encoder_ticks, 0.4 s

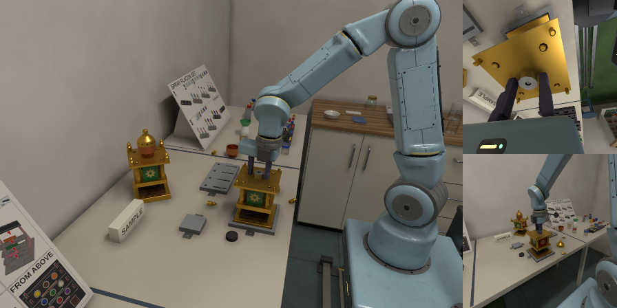R joints 30 13 34 125 -24 51 -84, 433 -3 154, 2 -1 -100, -99 15 -2, 36. Torso joints 507. Base. Camera 347 724 590, 22 -86 -46, -96 -26 3
2389,2195,2435,3465,1770,2632,1094,36,507,0,0,2048

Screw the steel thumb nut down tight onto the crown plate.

2504,2220,2551,3456,1728,2645,615,36,507,0,0,2048
